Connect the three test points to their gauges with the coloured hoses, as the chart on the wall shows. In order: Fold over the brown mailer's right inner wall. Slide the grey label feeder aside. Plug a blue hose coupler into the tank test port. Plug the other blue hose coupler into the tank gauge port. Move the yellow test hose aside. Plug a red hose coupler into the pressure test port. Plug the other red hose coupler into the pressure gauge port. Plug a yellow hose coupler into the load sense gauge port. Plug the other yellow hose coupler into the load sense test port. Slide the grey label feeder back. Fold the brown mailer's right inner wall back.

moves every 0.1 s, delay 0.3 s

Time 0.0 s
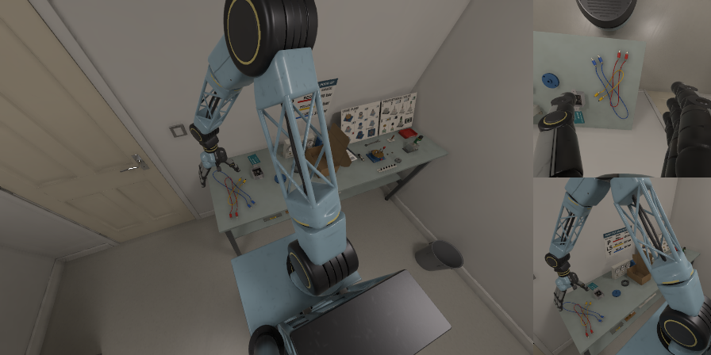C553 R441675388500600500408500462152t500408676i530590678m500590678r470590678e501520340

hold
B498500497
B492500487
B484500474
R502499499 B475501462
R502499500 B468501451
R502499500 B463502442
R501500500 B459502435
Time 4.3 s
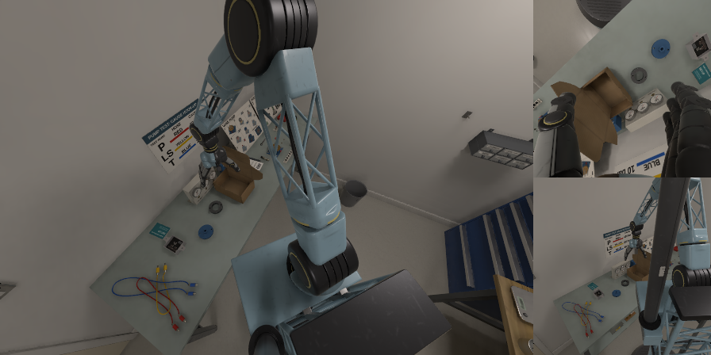C553 R441675388500600500408500462152t500408676i530590678m500590678r470590678e501520341

hold
R500504500e500504500
R500511500e500511500
R500519500e500518501
R500525500e498522502
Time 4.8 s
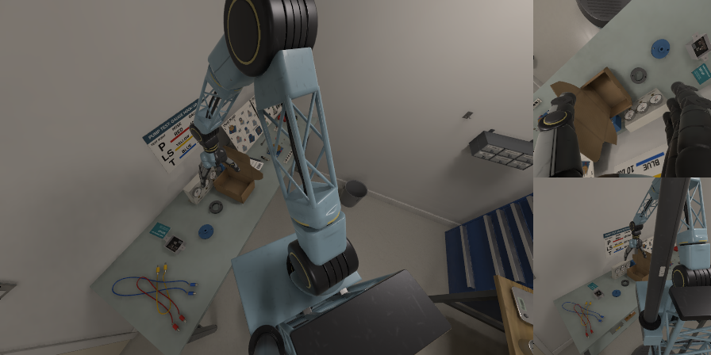C553 R441675388500600500408500462152t500408676i530590678m500590678r470590678e501520340

R501526501e498523502
R501522500e500522501
R500520500e501520500
R500519500e500520499
R500521500e500521500
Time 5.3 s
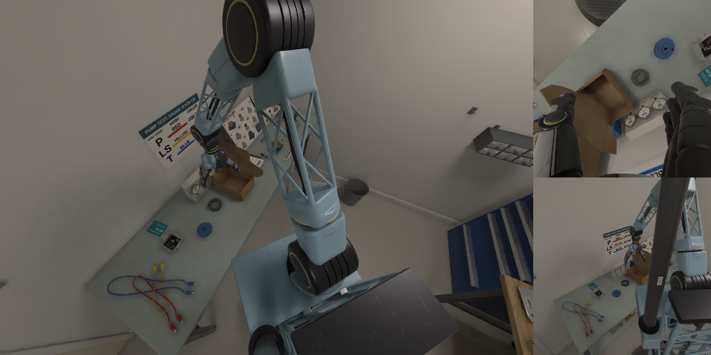C553 R441677388500600500408500462152t500408676i530590678m500590678r470590678e501519341

R500520500e501520499
R501515500e502518497
Re503510496
hold
R500500500
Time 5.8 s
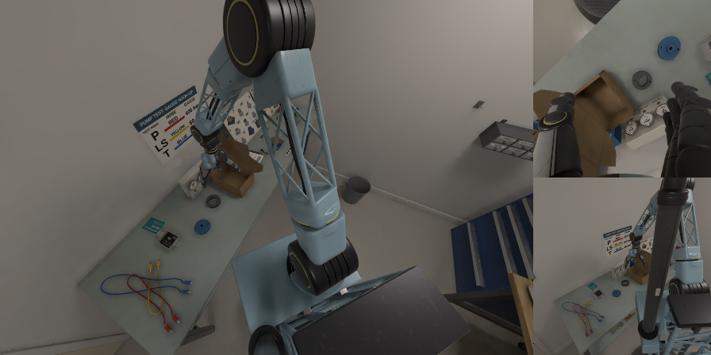C553 R441676388500600500408500462152t500408676i530590678m500590678r470590678e501519341

hold
hold
R503504502500503500500t500501500i500499500m500499500r500499500
R507509506500507500500t500505500i500495500m500495500r500495500
R513517512501513500500t500508500i500492500m500492500r500492500
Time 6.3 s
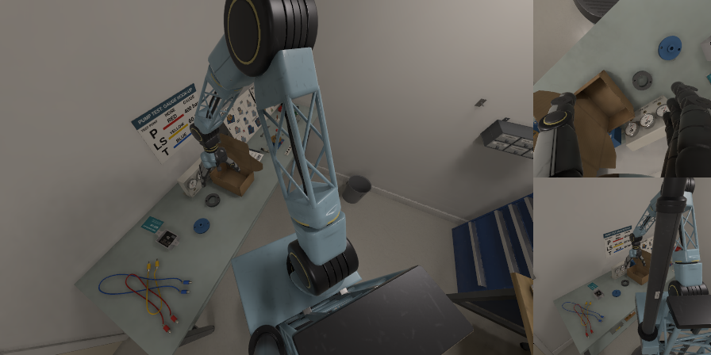C553 R441675388500600500408500462152t500408676i530590678m500590678r470590678e501520340

R519524517501519500500t500510500i500490500m500490500r500490500
R523530520502524501500t500510499i500490499m500490499r500490499
R526534523502527501500t500509499i500490499m500490499r500490499
R528535524502529500500t500507500i500490500m500490500r500490500
R528536524502528499500t500506500i500490500m500490500r500490500
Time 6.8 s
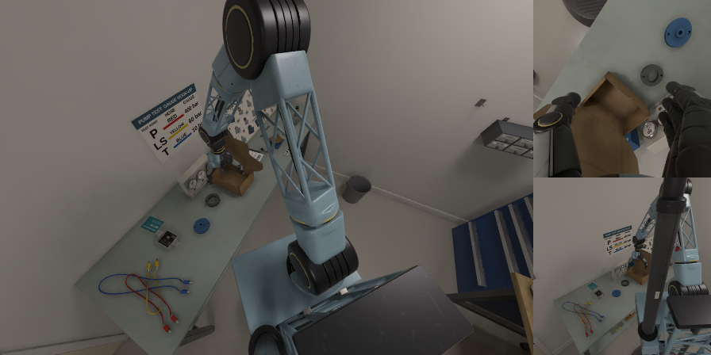C553 R447683394500600501401501484139t500417677i530580679m500580679r470580679e500522344

R525535522502526499500t500506500i500489500m500489500r500489500
R522534520502523500500t500507499i500489500m500489500r500489500
R517529515502518500500t500508499i500489500m500489500r500489500
R512524510502512500500t500509499i500489500m500489500r500489500
R506516505t500509500i500489500m500489500r500489500
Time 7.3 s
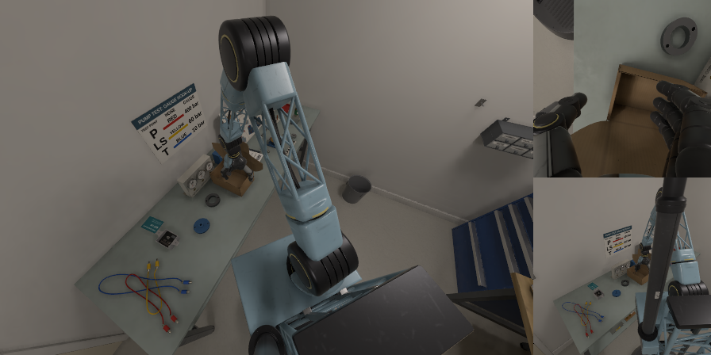C553 R461702406502600503406501534112t500428676i530563678m500563678r470563678e493533354

R502510502501502500500t500510500i500488500m500488500r500488500
Rt500510500i500488500m500488500r500488500
R500501499t500511500i500488500m500488500r500488500
Rt500510500i500489500m500489500r500489500
R500500500t500510500i500489500m500489500r500489500
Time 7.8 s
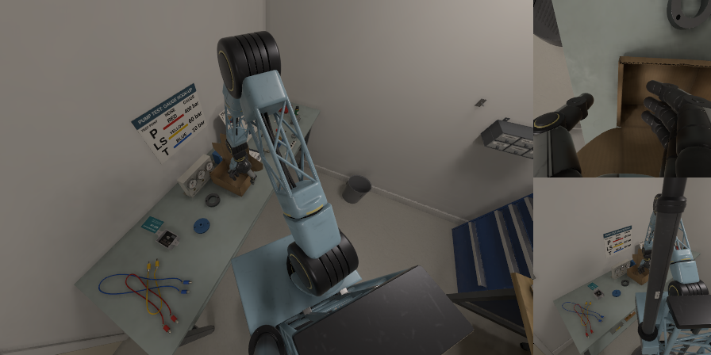C553 R465712410502600504412500548083t500440676i530546678m500546678r470546678e490540360

Rt500511500i500494500m500494500r500494500
Rt500512500i500495500m500495500r500495500
Rt500512500i500496500m500496500r500496500
Rt500512500
Rt500501500i500499500m500499500r500499500
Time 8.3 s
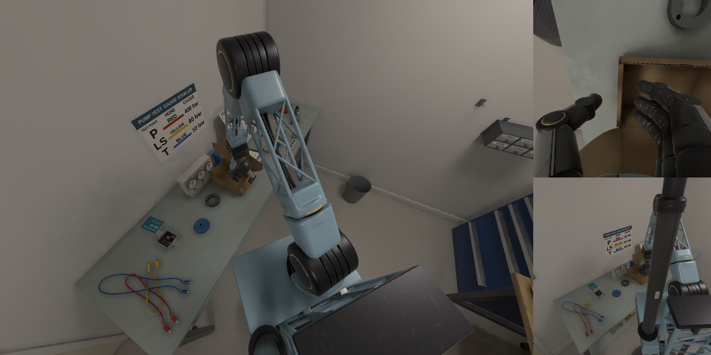C553 R465712410502600504412500548053t500455676i530532678m500532678r470532678e489540360

Rt500505498i500495499m500495499r500495499
Rt500502500i500499500m500499500r500499500
Rt500504500
Rt500503501
R500502500t500504500i500498500m500498500r500498500
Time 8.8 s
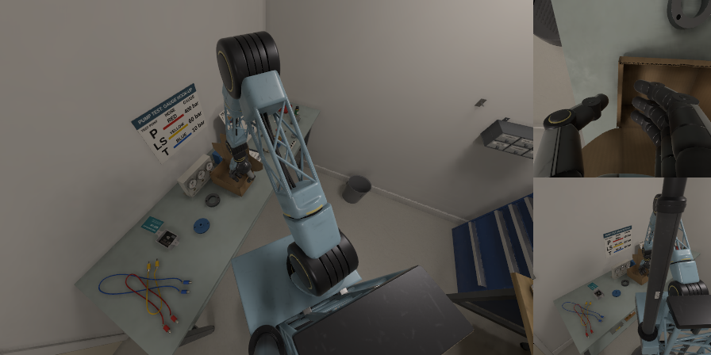C553 R465712410502600505412500548038t500465675i530527678m500527678r470527678e489540360

R501506499t500504500i500498500m500498500r500498500
R502511498
R502517497t500511497i500495499m500495499r500495499
R502521498t500502500i500500501m500500501r500500501
R501523499t500505499i500497500m500497500r500497500
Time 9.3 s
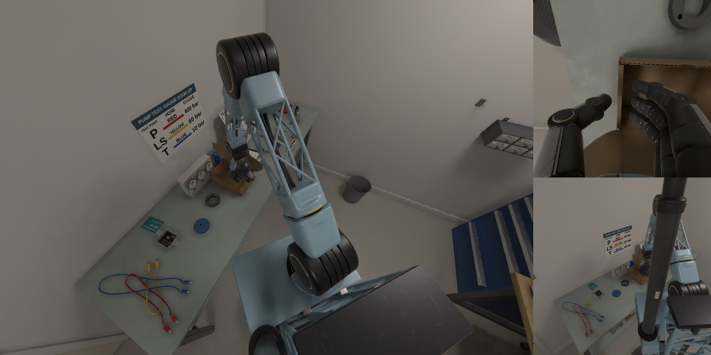C553 R465714410502600505412500548032t500470676i530526678m500526678r470526678e489541361

R500522500t500497502i500502501m500502501r500502501
R500521500t500497501
R500517500t500497501i500502500m500502500r500502500
R500512500
R500507500
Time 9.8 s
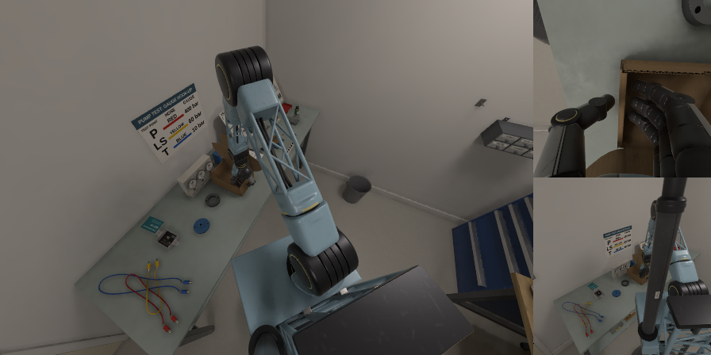C553 R466725409502600504412500548025t500475675i530524678m500524678r470524678e486548366

hold
hold
Rt500501500i500498500m500498500r500498500
Rt500505500i500495500m500495500r500495500
hold
Ri500495500m500495500r500495500
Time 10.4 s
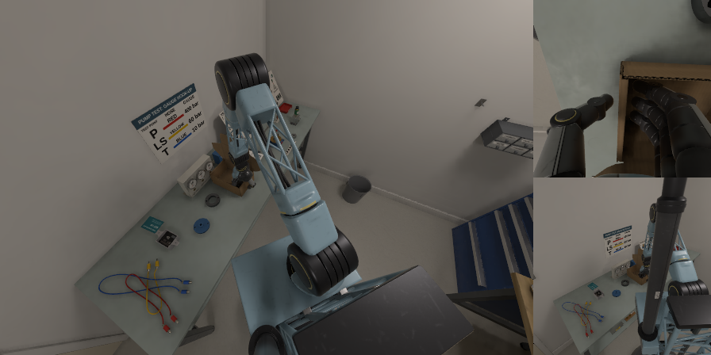C553 R466730409502600504412500548029t500473676i530525678m500525678r470525678e484553369

Rt500504500i500495500m500495500r500495500
Rt500504500i500495500m500495500r500495500
Rt500504500i500495500m500495500r500495500
Rt500504500i500495500m500495500r500495500
Rt500504500i500495500m500495500r500495500
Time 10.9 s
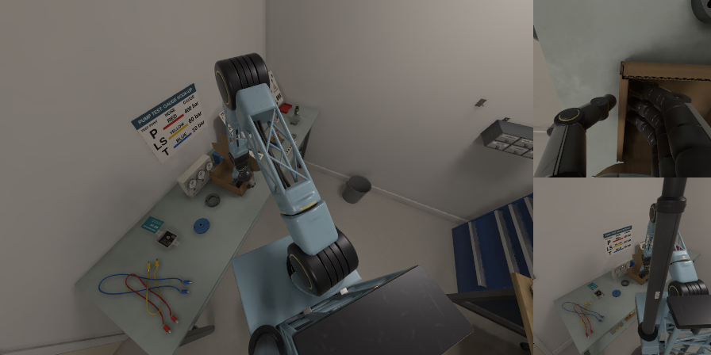C553 R466730409502600504412500548016t500479676i530518678m500518678r470518678e484553369

Rt500504500i500495500m500495500r500495500
Rt500500501i500499500m500499500r500499500
Rt500510496i500495498m500495498r500495498
Rt500520490i500490495m500490495r500490495
Rt500527485i500486493m500486493r500485493
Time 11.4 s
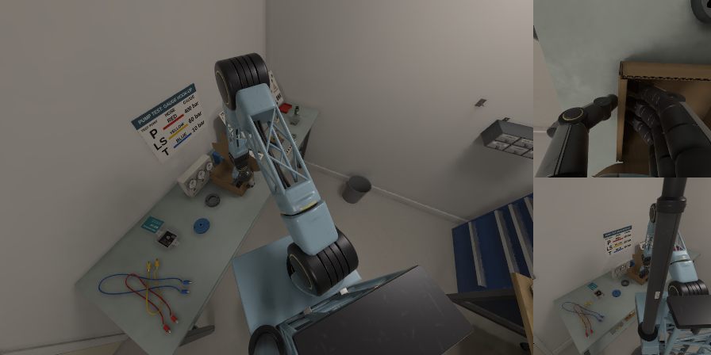C553 R466730409502600504412500548005t500483676i530512678m500512678r470512678e484553369

hold
Rt500526487i500486494m500486494r500485494
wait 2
R501497500501500501500
R501495499502500502500
R501490499503500505500
R501484499504500507500
R502476500504500508500
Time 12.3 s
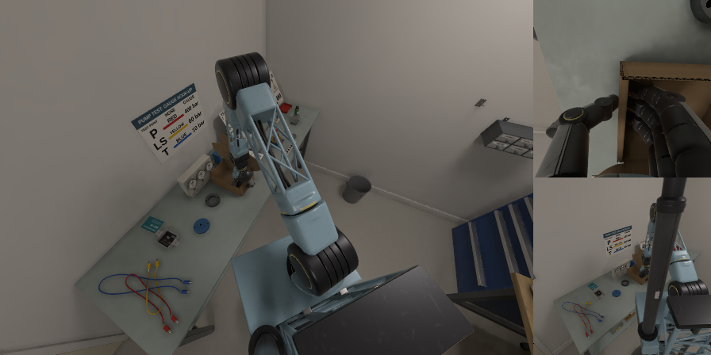C553 R466729409501600506412498548003t500485675i530511677m500511678r470512678e485552368

R501470499504500508500
R502466499503500507500t500524488i500484493m500484493r500483492
R503464499503501506500
R508468498502504504500
R513476495501508503500
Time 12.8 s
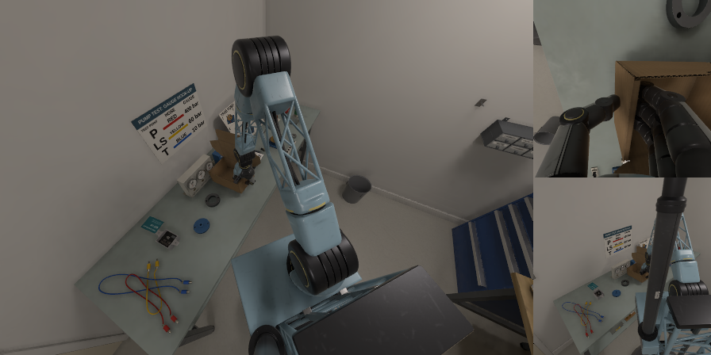C553 R466718409489599513413484547003t500486674i530512678m500512678r470513679e496543366

R520486492501513502500
R526492490501517501500
R530497488500519501500
R531499487500520500500
R532500488500520500500
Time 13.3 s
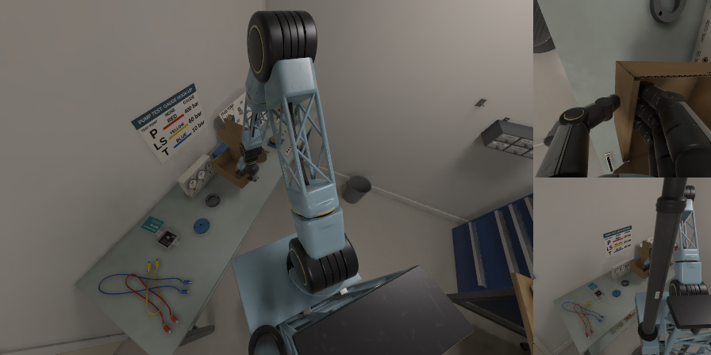C553 R473705406486597518422478559003t500486674i530512678m500512678r470513679e507531358

R531499488501520500500
R531499488501520500500
R529499490500520499500
R524500496500520499500
R518500503500520499500t500523489
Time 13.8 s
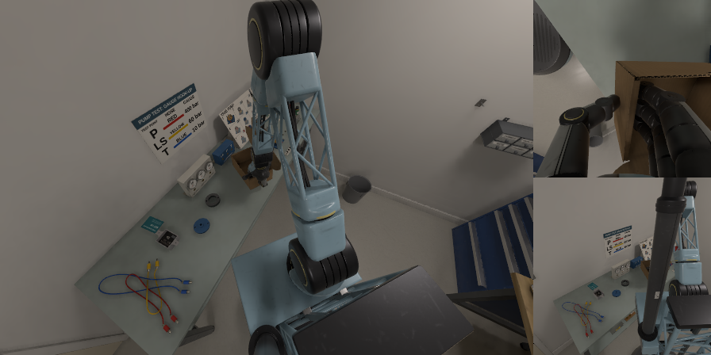C553 R490704400492597522449477583003t500486674i530512678m500512678r470513679e507527353

R510500513500520500500
R502499522501520500500
R497499529501520499500
R494500531500520499500
R493500532500520499500
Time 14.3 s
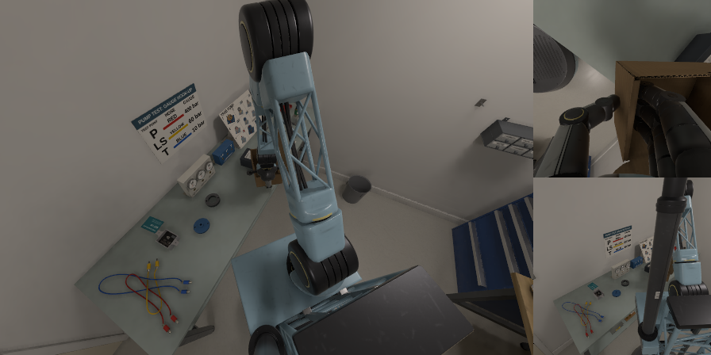C553 R500704402501597523483478596003t500486674i530512678m500512678r470513679e503526351

R494499532501520499500
R494499532501520499500
R494500531501519500500
R495504528501517500500
R497509523500514500500
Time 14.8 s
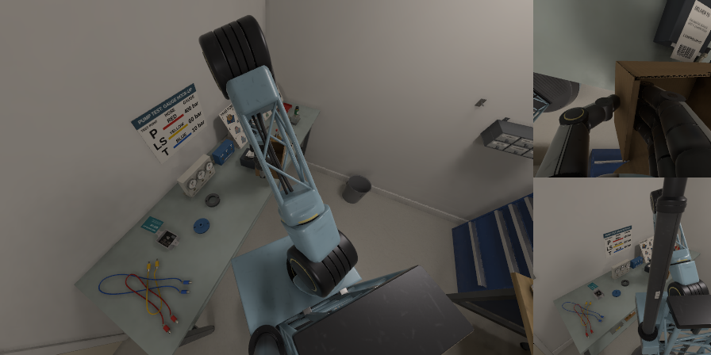C553 R497704419510597520520478596003t500486674i530512678m500512678r470513679e485534350

R498517515499509500500
R499523509499505500500e491523516
R500527504498502501500t500522489m500483492r500482491e498521518
R500528501498500502500e504519520
R502527500497500502500e508518521
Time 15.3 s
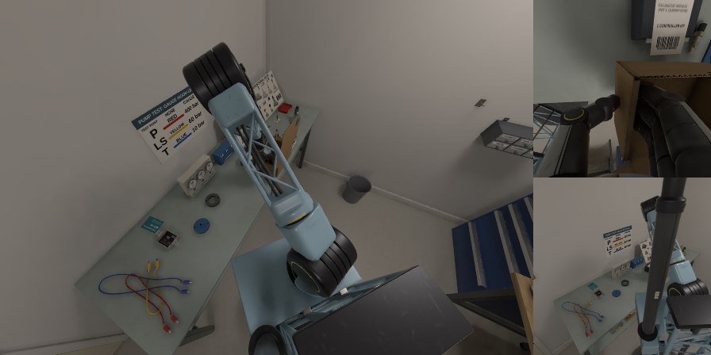C553 R495709430514598515544480588003t500486674i530512678m500512678r470513679e473546354

R501524500496500502500e510516521
R501519500495500503500e512513519
R501514501494500504500e514511517
R501510501494500504500e513509515
R501507501495500503500
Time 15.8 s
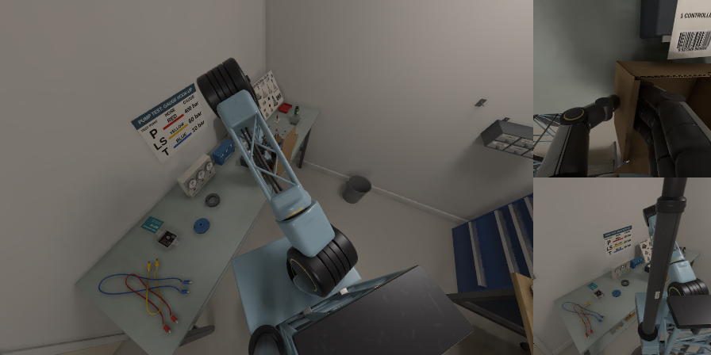C553 R495724431511599508545488588003t500486674i530512678m500512678r470512678e474556365

R500505500496500502500
R500504500497500502500
R500501500498500501500
hold
Rm500485493r500485493
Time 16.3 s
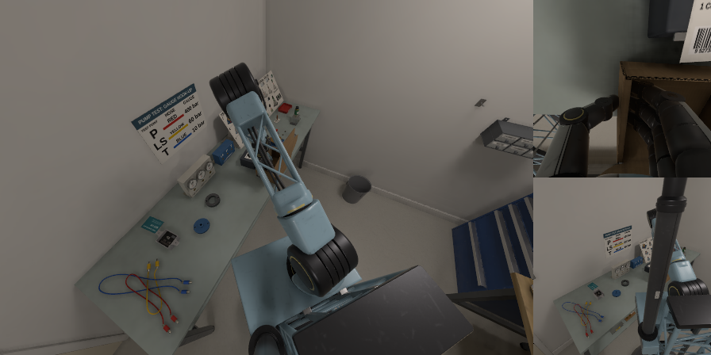C553 R495728431506600499545498589003t500485675i530512678m500511678r470511678e479561372

hold
Rt500518492i500488495m500488495r500488495
Rt500506498i500496499m500496499r500496499
R500500500t500499500i500501500m500501500r500501500
hold
Rt500500499
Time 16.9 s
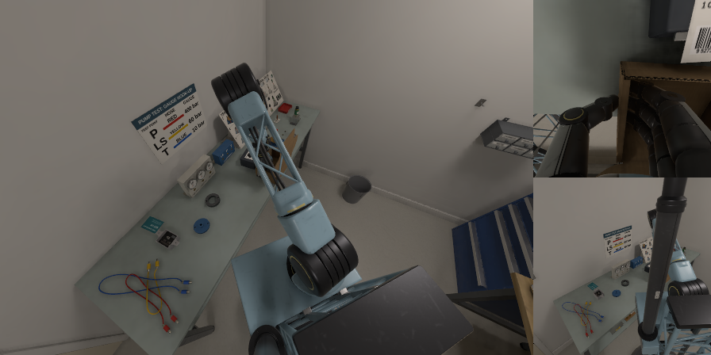C553 R495729431505600498546499589003t500485675i530512678m500511678r470511677e480561372

Rt500500499i500501499m500501499r500501499
Rt500498500i500503500m500503500r500503500
Rt500493500i500509500m500509500r500509500
Rt500489500i500511500m500511500r500511500
Rt500491500m500509500r500509500
Rt500496500
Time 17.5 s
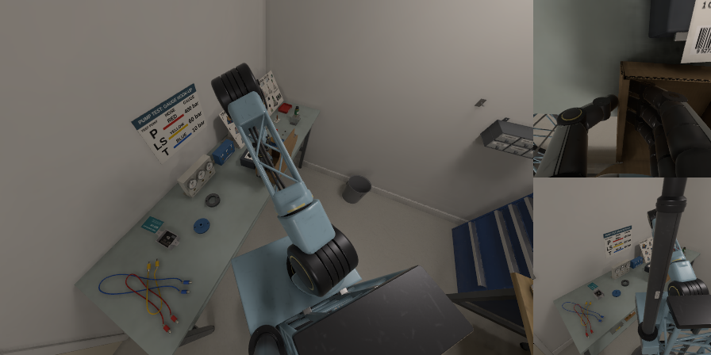C553 R495729431505600498546499589009t500482675i530514678m500514678r470514677e480562372

hold
hold
hold
R500496500
R500490500
R500481499
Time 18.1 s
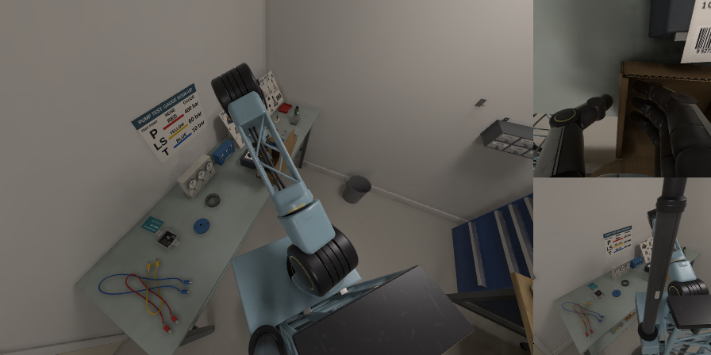C553 R495729431505600498546499589029t500472675i530525678m500525678r470525678e480562372

R500474499t500498500i500503500m500503500r500503500
R500468501t500494500i500506500m500506500r500506500
R498465504499500500500t500491500i500509500m500509500r500509500
R493469511499498501500t500489500i500511500m500511500r500511500
R487477519498497501500t500488500i500511500m500511500r500512500
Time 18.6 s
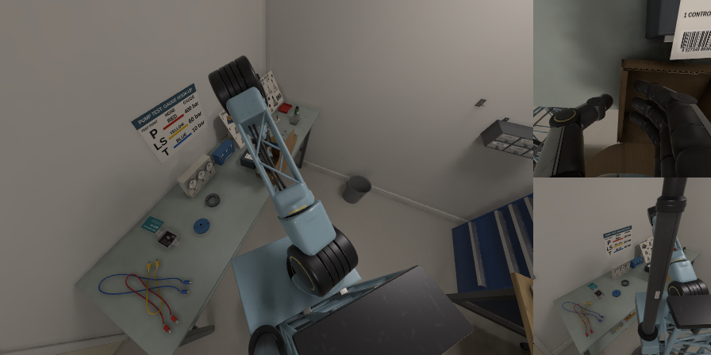C553 R495720431505600498545499589031t500472675i530527678m500527678r470526678e480556369

R481487532498496501500t500488500i500512500m500512500r500512500
R475496543498495501500t500488500i500512500m500512500r500512500
R470501549500496501500t500487500i500512500m500512500r500512500
R468504551501497502500t500487500i500511500m500511500r500512500e492534518
R469505548502498502500t500487500i500511500m500511500r500511500
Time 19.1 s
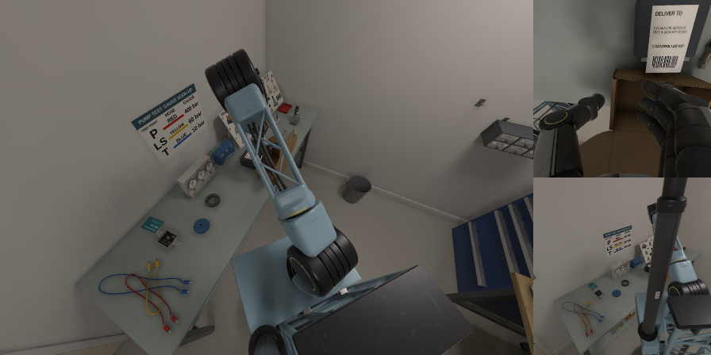C553 R489707442504600496541502591063t500456676i530542678m500542678r470542678e480552366

R473508543503499502500t500488500i500511500m500511500r500511500
R480510532503500502500t500488500i500512500m500512500r500511500
R487511521503500502500t500488500i500512500m500512500r500512500
R494510511t500487500i500512500m500512500r500512500
R498508504t500488500i500511500m500511500r500511500
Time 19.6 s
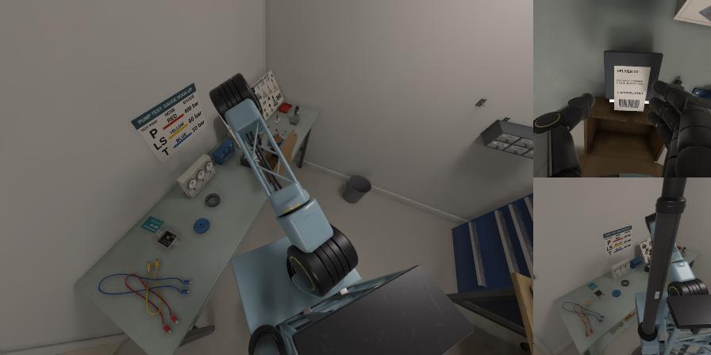C553 R473710466502600498537502593098t500439676i530560678m500560678r470560678e477569375

R500504501t500488500i500511500m500511500r500511500
Rt500490500
hold
Rt500498500
hold
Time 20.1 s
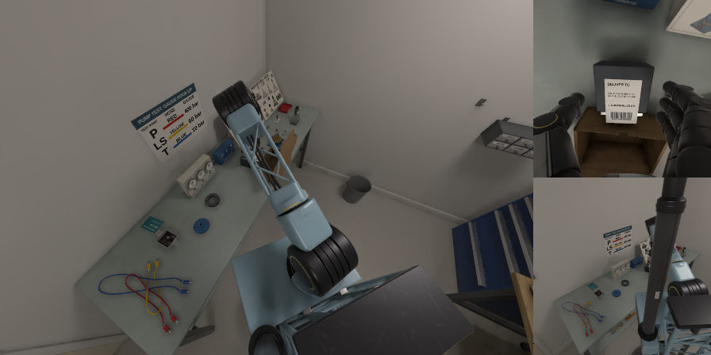C553 R471714471501600500537500593133t500421676i530578678m500578678r470578678e476576378

hold
R500505500
R501511500
R501519500
R501524500
R501527499
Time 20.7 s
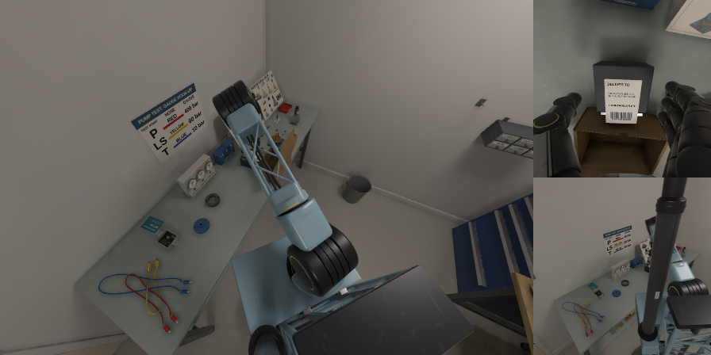C553 R471714471500600500537500593139t500418676i530580678m500580678r470580678e476576379

R501526500501501501500
R501522500
R501516501
R501510500
R500506499
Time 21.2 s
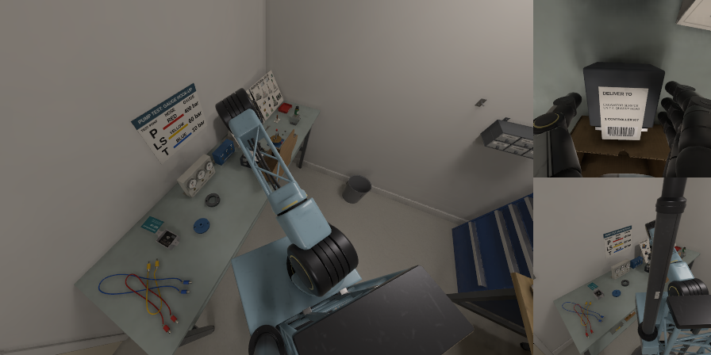C553 R471727471500600500538500593139t500417676i530580678m500580678r470580678e477584382

hold
hold
Rt500503500i500499500m500499500r500499500
Rt500506500i500496500m500495500r500495500
Rt500509500i500492500m500492500r500492500
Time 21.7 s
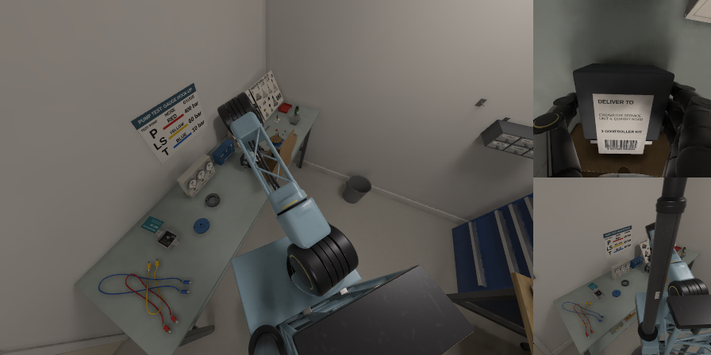C553 R471732471500600500538500592139t500417676i530580678m500580678r470580678e477587383

Rt500510500i500490500m500490500r500490500
Rt500508500i500489500m500490500r500490500
Rt500506500i500489500m500489500r500489500
R500500500t500501500i500501500m500501500r500500499
Rt500506502i500497501m500496501r500496501
Rt500520502i500491501m500490501r500490501
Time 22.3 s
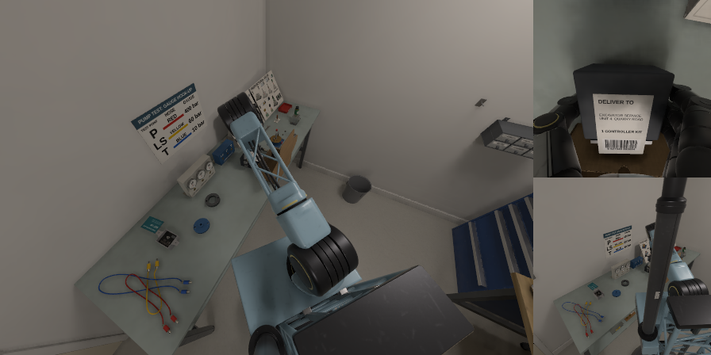C553 R471732471500600500538500592118t500428676i530569678m500570678r470570678e477587383

Rt500530501i500483501m500483501r500483502
Rt500528501r500483501
Rt500531499i500480500m500479500r500479500
hold
hold
Rr500480501
